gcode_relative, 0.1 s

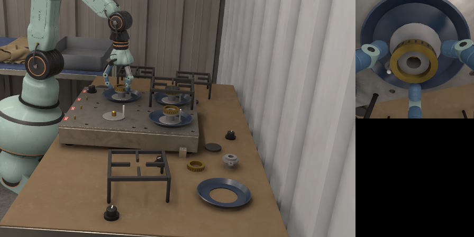R 287 -79 131, 4 -1 -100, -65 76 -4, 70, tips 0 -43 147, 38 21 147, -37 21 146. Base. Camera 498 -1700 659, 1 93 -37, 100 2 7

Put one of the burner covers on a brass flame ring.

G91 G1 X0.0 Y0.0 Z7.0 A0.0 B0.0 C0.0 S79.3
M100 (thumb) 0.0 -7.1 -0.1
M100 (index) 4.5 2.5 0.0
M100 (middle) -6.0 2.7 -0.1
